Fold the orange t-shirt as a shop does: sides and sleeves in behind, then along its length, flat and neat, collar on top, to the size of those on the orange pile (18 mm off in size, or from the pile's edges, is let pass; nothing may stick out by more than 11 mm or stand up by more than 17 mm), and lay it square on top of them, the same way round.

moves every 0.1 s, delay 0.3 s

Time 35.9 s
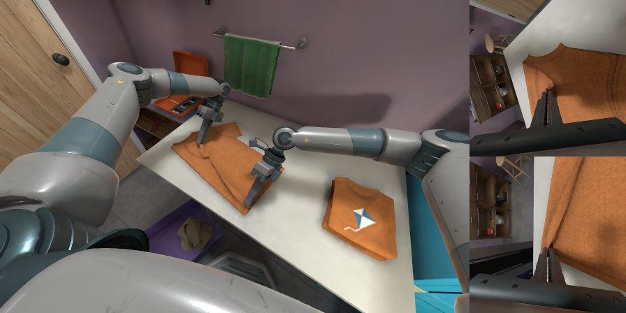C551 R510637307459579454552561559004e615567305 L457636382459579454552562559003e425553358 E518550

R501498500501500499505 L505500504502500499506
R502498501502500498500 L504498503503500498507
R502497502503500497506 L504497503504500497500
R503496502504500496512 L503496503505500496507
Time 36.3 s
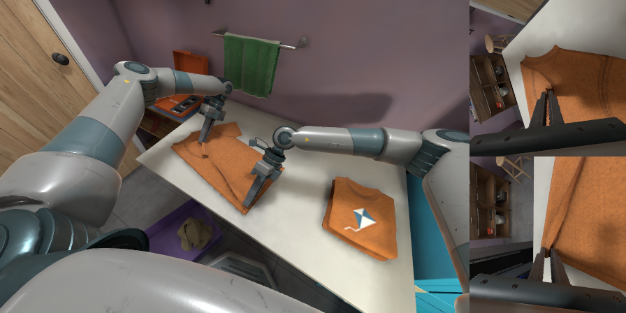C551 R510636307459579454552561559014e615567305 L459636384459579454553562558013e430553358 E518550

R504496502505500495500 L503496502505500495500
R504496503506500495506 L503497503505500495505
R504497503506500495500 L504497502505500495500
R503497502505500495504 L504497502505500495505
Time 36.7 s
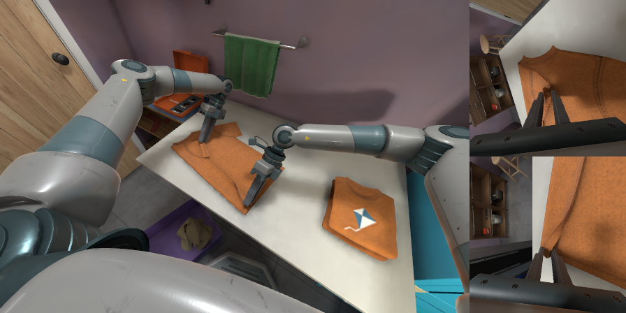C551 R511636308462582457554558561020e614565305 L460635386461582457555558561020e429552358 E518550

R503497502505500496500 L504497502505500496500
R503497502504500496500e497486503 L503497502505500496500
hold
hold
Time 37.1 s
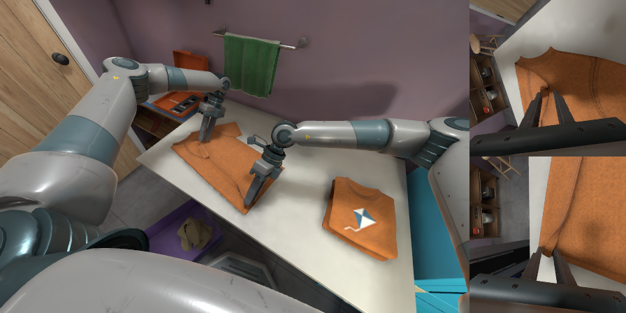C551 R512635309466586462557551564030e613560306 L461635387466586462557551564030e425550357 E518550

hold
hold
hold
R502499501502500499500 L499496496
